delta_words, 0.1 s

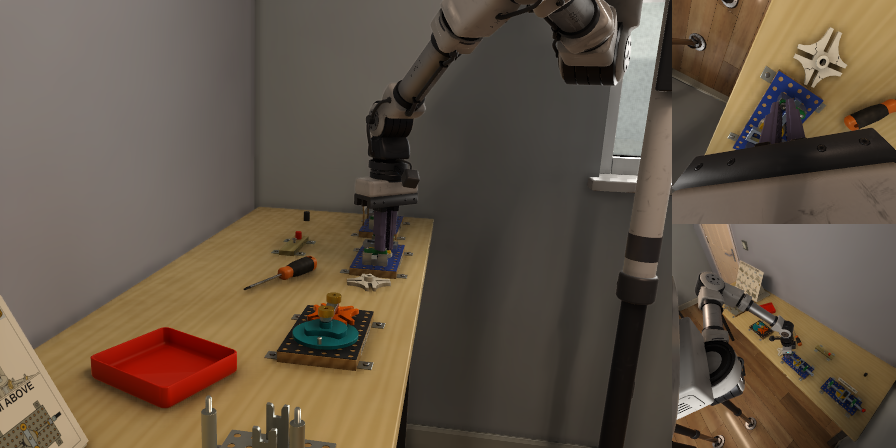R 97 294 1110, 0 100 -1, -81 -1 -58, 8. Base. Camera 350, 1 23 97, 100 -3 0

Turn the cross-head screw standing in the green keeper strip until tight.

R right 1 away 1 tipaway 0 open 15 B500500500
